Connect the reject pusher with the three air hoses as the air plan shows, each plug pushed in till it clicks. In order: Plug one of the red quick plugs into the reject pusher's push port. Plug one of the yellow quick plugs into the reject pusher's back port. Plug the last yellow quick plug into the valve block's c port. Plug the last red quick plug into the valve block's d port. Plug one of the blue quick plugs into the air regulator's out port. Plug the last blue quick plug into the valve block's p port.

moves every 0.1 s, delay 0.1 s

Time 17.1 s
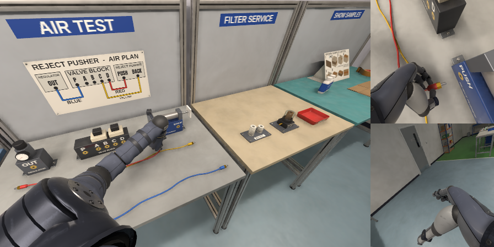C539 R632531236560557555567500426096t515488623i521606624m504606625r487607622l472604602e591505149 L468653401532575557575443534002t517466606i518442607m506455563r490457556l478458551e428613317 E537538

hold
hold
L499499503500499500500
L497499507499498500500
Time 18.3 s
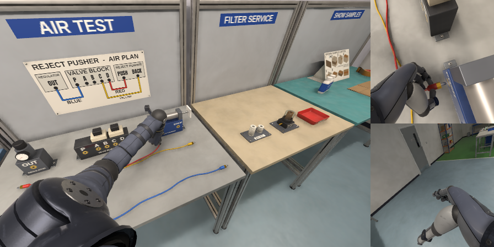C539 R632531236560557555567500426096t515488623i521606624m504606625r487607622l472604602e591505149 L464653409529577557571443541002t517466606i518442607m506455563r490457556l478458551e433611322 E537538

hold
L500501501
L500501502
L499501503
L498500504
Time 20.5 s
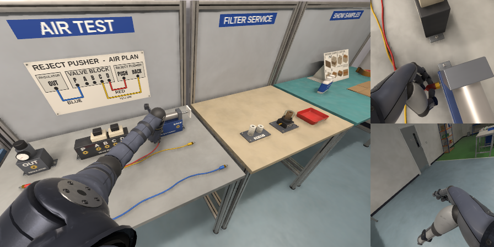C538 R632531236560557555567500426096t515488623i521606624m504606625r487607622l472604602e591505150 L462653415529577557571443541001t516464605i518442607m506455563r490457556l478458551e435609326 E537538

L494500511
L493500511t505483491i504519488
L493500511
hold
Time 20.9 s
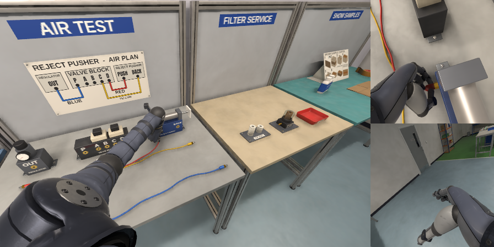C538 R632531236560557556567500426096t515488623i521606624m504606625r487607622l472604602e591505150 L461653416529577557571443541000t514464604i518442608m506455563r490457556l478458551e436609327 E537538

L494500510
hold
hold
L496500504
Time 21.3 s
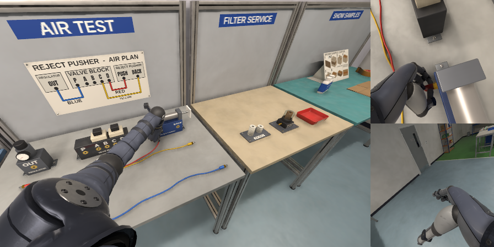C538 R632531236560557555567500426096t515488623i521606624m504606625r487607622l472604602e591505150 L461653417528577557571443541000t513463603i518442608m506455563r490457556l478458551e436609327 E537538

L498500500
L500500497
L500500495
L500500495
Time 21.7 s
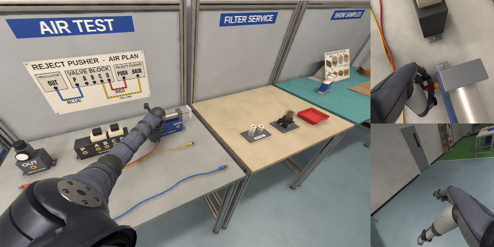C539 R632531236560557555567500426096t515488623i521606624m504606625r487607622l472604602e591505149 L462653415528577557571443541000t514464604i519442608m506455563r490457556l478458551e436609325 E537538

hold
Lt505482490i504520487
hold
Li504519487
Lt504488494i503513491m500501502r500501502l500501501
L501500498t503499500i500500497m500500506r500501504l501501503
Lt502507502i499491499m500501510r500504507l501503506
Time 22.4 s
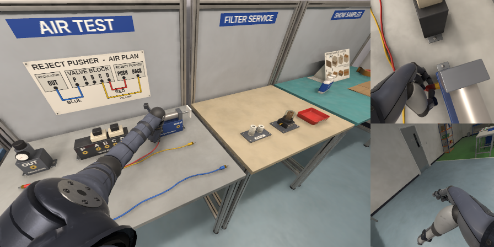C539 R632531236560557555567500426096t515488623i521606624m504606625r487607622l472604602e591505149 L462653414529577557571443541001t515465605i518443609m506455563r490457556l478458551e436609324 E537538

L501500497t502509502i499490499r500502507l501502507
Lt501509502i499490500r500501505
Lt500504500i499496500m500500502r500499503
Lr500500502l500500501
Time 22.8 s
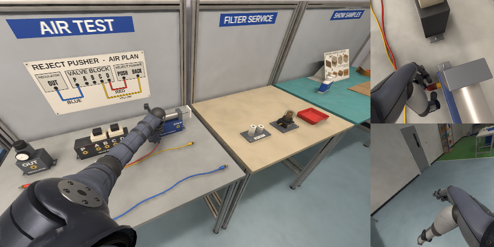C539 R632531236560557555567500426096t515488623i521606624m504606625r487607622l472604602e591505149 L462653414529577557571443541013t517473607i517433608m506456573r490460564l479461558e435610325 E537538

Li500501500l500500501
Li500501500
L499498498
L499495495500501500500
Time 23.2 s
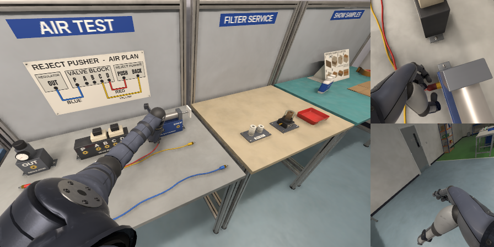C539 R632531236560557555567500426096t515488623i521606624m504606625r487607622l472604602e591505149 L462653414529577557571443541015t517474607i517432608m506457574r490460566l479461560e436610325 E537538

L499491491500502500500
L499488487501503501500e485499494
L499484484502507503500
L502481483502512505500
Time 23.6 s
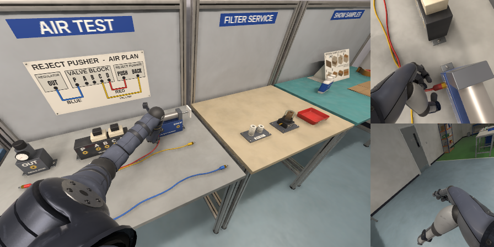C539 R632531236560557555567500426096t515488623i521606624m504606625r487607622l472604602e591505149 L462650410530577557573443539015t517474607i517432608m506457574r490460566l479461560e431610322 E537538

L505480483502516506500
L509481484503519507500
L515484485504521508500
L521486486504521509500
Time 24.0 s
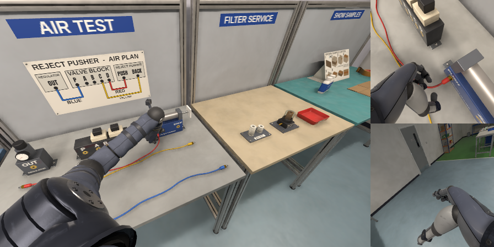C539 R632531236560557555567500426096t515488623i521606624m504606625r487607622l472604602e591505149 L465640402536578552586450515015t517474607i517432608m506457574r490460566l479461560e423608319 E537538

L526490487503521509500
L530492490504521508500e500494505
L532496492504521508500e503495506
L532499494504521508500
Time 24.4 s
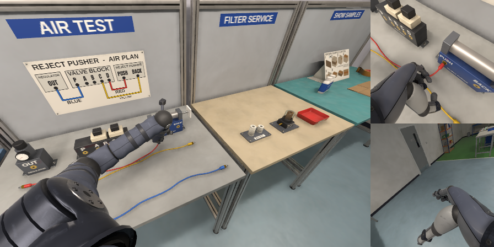C539 R632531236561557555567500426096t515488623i521606624m504606625r487607622l472604602e591505149 L475637397540580545591461488015t517474607i517432608m506457574r490460566l479461560e421606320 E537538

L532502499504521508500
L531507504503522508500
L529512508503522508500
L526515511504521508500
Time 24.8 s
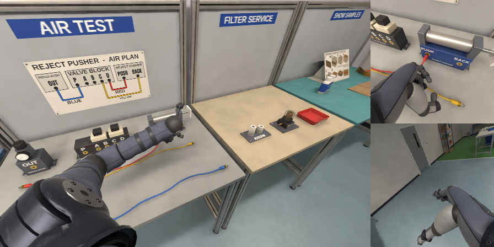C539 R632531236560557555567500426096t515488623i521606624m504606625r487607622l472604602e591505149 L491639396543584534585475453015t517474607i517432608m506457574r490460566l479461560e425605323 E537538

L522517511504521508500
L518518509504521508500
L513518507504521507500
L509518505504520507500e496496502
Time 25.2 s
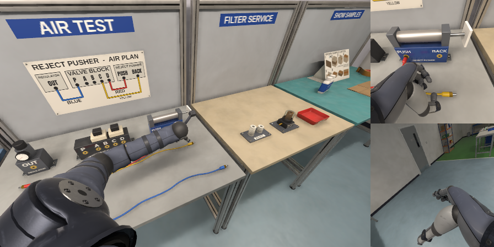C539 R632531236560557555567500426096t515488623i521606624m504606625r487607622l472604602e591505149 L499645400542587526571487430015t517474607i517432608m506457574r490460566l479461560e429606325 E537538

L505517504504518507500
L504515503503516506500
L503511501502512504500
L502506501502507503500
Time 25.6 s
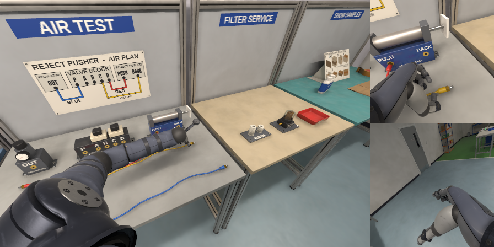C539 R632531236560557555567500426096t515488623i521606624m504606625r487607622l472604602e591505149 L502653402539590519549497413015t517474607i517432608m506457574r490460566l479461560e428605325 E537538

L500503501501503501500
hold
L500500500500500500500
L500499500
L500500500
L502502501
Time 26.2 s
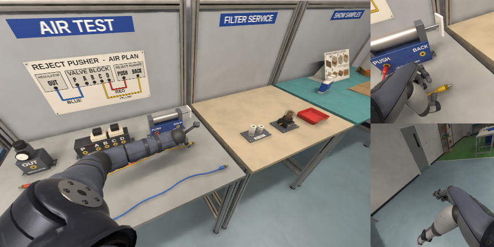C539 R632531236560557555567500426096t515488623i521606624m504606625r487607622l472604602e591505149 L503654402538591518543500410015t517474607i517432608m506457574r490460566l479461560e428604325 E537538

L505505502
L507508503500499500500
L509511504
L507511503
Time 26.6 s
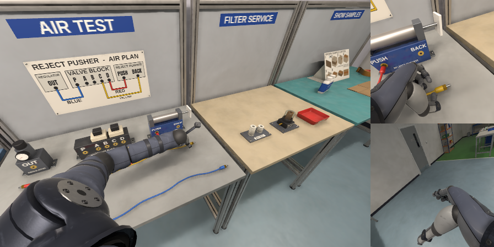C539 R632531236560557555567500426096t515488623i521606624m504606625r487607622l472604602e591505149 L505656403538591518544500410015t517474607i517432608m506457574r490460566l479461560e431606326 E537538

L505510502
L503509502
L503508501
L502505500
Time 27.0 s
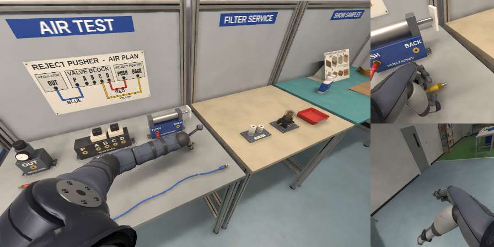C539 R632531236560557555567500426096t515488623i521606624m504606625r487607622l472604602e591505149 L507661404538591518544500410015t517474607i517432608m506457574r490460566l479461560e434608325 E537538

L501503501
L500502500
hold
hold
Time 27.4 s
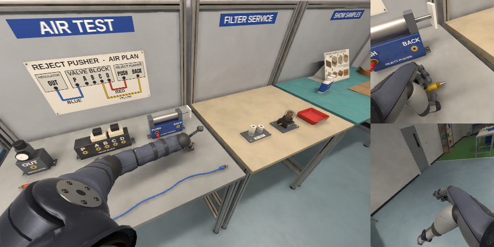C539 R632531236560557555567500426096t515488623i521606624m504606625r487607622l472604602e591505149 L508663404538591518544500410014t517474606i517432608m506457574r490460566l479461560e435609325 E537538

hold
Lt500496500i501505500
hold
Lt500496500i501505500
L500501501t500497500i500505500
Li500505500
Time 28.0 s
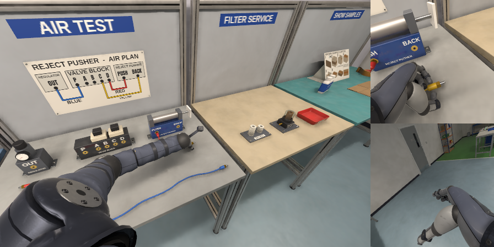C539 R632531236560557555567500426096t515488623i521606624m504606625r487607622l472604602e591505149 L508663404538591518544500410009t518470606i518437608m506457574r490460566l479461560e435609325 E537538

Lt499498500i500505500
Li500500501
Lt500495497i501506497m500500499r500500499l500500499
Lt501487493i502512492m500500497r500500497l501500497
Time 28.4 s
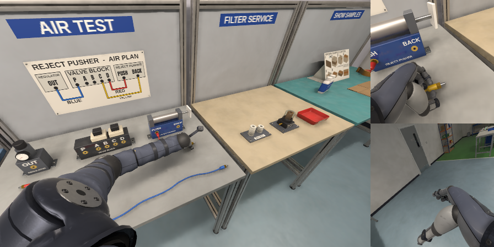C539 R632531236560557555567500426096t515488623i521606624m504606625r487607622l472604602e591505149 L508663404538591518544500410005t518469606i518441608m506457574r490460566l479461560e435609325 E537538

Lt502482490i504517488
Lt502488494i503513492m500500497r500500497
Lt501490496i502510496m500500497r500500497l501500497
Lt501492497i502509498m500500497
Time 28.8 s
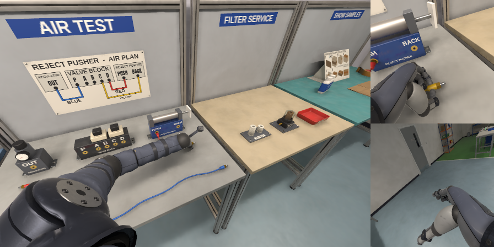C539 R632531236560557555567500426096t515488623i521606624m504606625r487607622l472604602e591505149 L508663404538591518544500410002t518467605i519442606m507456571r490460563l479461557e435609325 E537538

L500499500500500499500i502509497m500500497r500500497
L499497500501500498500t501490495i502511494m500500497r500500497l500500498
L498492500502499497500m500500497l500500498
L497486499502499496500t501492496i500508495m500500497r500499497
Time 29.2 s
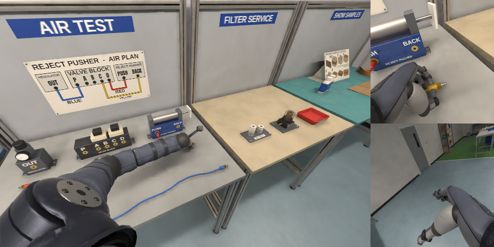C539 R632531236560557555567500426096t515488623i521606624m504606625r487607622l472604602e591505149 L508662404539590519544500410002t518466606i520442608m507456567r490460560l480461554e435609325 E537538

L497482499501497494500m500500497l500499499e489494500
L497480499501494493500m500499498l500499499e491494500
L496479500499489492500r499499499
L497480501497485492500
